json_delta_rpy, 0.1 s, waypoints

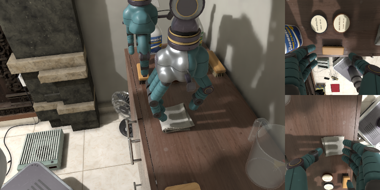R 599 -467 81, 1 0 -100, -66 75 0, 79, tips 0 -55 232, 37 52 234, 0 52 235, -37 53 234. L 744 -216 95, 0 1 -100, -73 -68 -1, 131, tips 0 81 232, 37 -79 235, 0 -78 235, -37 -78 235. Camera 97 -714 631, 58 46 -67, 59 -81 -4

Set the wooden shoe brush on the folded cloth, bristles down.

{"right": {"position": {"x": -2.5, "y": 1.5, "z": 16.4}, "rotation": {"roll": -1.3, "pitch": -1.1, "yaw": 0.0}, "thumb": {"thumb_x": 0.0, "thumb_y": -0.4, "thumb_z": -0.4}, "index": {"index_x": 0.0, "index_y": 0.1, "index_z": -0.1}, "middle": {"middle_x": 0.0, "middle_y": 0.7, "middle_z": -0.4}, "ring": {"ring_x": 0.0, "ring_y": 0.5, "ring_z": -0.1}}, "left": {"position": {"x": -0.1, "y": 0.4, "z": 0.4}, "rotation": {"roll": 0.0, "pitch": -0.2, "yaw": 0.4}, "thumb": {"thumb_x": 0.0, "thumb_y": 0.6, "thumb_z": 0.0}, "index": {"index_x": 0.0, "index_y": -0.5, "index_z": 0.0}, "middle": {"middle_x": 0.0, "middle_y": -0.5, "middle_z": 0.0}, "ring": {"ring_x": 0.0, "ring_y": -0.6, "ring_z": -0.1}}}
